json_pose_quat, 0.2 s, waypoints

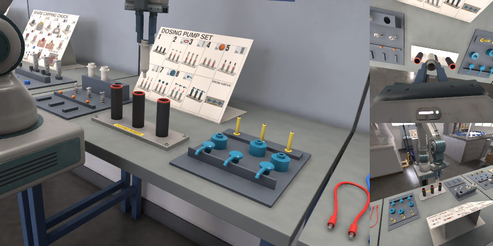R 466 -23 247, 0 0 -100, 25 -97 0, 24. Base. Camera -199 -610 339, 78 51 -36, 57 -82 8
{"arm": {"position": [0.466, -0.023, 0.247], "rotation": [0.000, 0.992, 0.124, 0.002], "gripper": 0.024}, "base": [0.000, 0.000, 0.000]}

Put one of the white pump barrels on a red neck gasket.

{"arm": {"position": [0.441, -0.077, 0.247], "rotation": [0.002, 0.992, 0.124, 0.000], "gripper": 0.020}, "base": [0.000, 0.000, 0.001]}
